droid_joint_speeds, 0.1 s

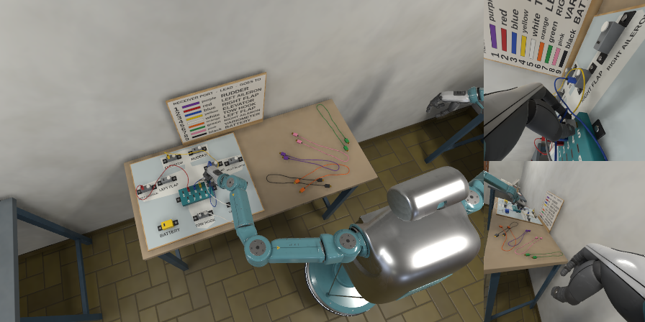R joints 101 81 -62 90 124 -81 -22, 471 -390 243, -4 31 -95, 75 63 18, 15, tips 15 26 124, 15 68 125, 6 44 74. L joints 91 79 -87 87 38 -51 32, 573 624 59, 7 52 -85, -97 -17 -18, 5, tips 11 -29 125, 16 -53 126, 6 -45 63. Torso joints 227. Base. Camera 25 622 1356, 41 -13 -90, -33 -94 -2

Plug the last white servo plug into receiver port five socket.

[0.00, 0.00, 0.00, 0.00, 0.00, 0.00, 0.00, 0.85, 0.000, 0.000, 0.000, 0.000, 0.000, 0.000, 0.000, 0.000, 0.000, -0.02, -0.04, 0.05, -0.06, 0.00, -0.13, 0.28, 1.00, 0.000, 0.000, 0.000, 0.000, 0.000, 0.000, 0.000, 0.000, 0.000, 0.000, 0.000, 0.000, 0.00]
